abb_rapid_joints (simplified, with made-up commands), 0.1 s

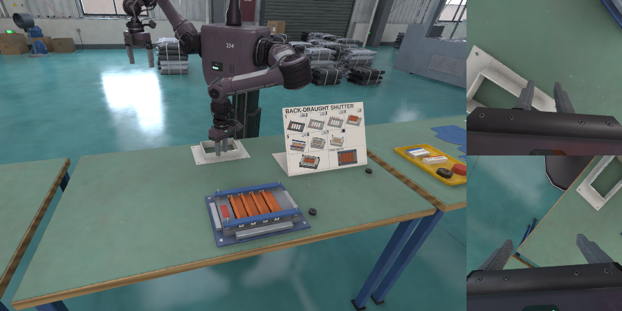R joints 5 136 22 126 -77 52 140, 344 -295 1213, 0 0 -100, 0 100 0, 110. L joints 92 36 -112 123 -71 -11 76, 339 116 892, 0 0 -100, 99 -16 0, 33. Torso joints 770. Base. Camera 1105 598 1449, -74 -41 -54, -50 87 3
T_ROB_R: MoveAbsJ [5.4,136.2,22.4,126.0,-77.0,51.7,139.8], v10, fine, tool0;
T_ROB_R: g_MoveTo 110.0;
T_ROB_L: MoveAbsJ [91.5,35.8,-112.4,123.0,-71.2,-10.6,75.9], v10, fine, tool0;
T_ROB_L: g_MoveTo 33.1;
Set_torso [770.1];
Set_base [0.0,0.0,0.0];

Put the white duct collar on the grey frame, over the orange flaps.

T_ROB_R: MoveAbsJ [5.4,136.1,22.4,126.0,-76.9,51.7,139.8], v10, fine, tool0;
T_ROB_L: MoveAbsJ [91.4,26.4,-111.8,121.9,-71.4,-10.1,74.8], v400, fine, tool0;
Set_base [0.0,-0.1,0.0];
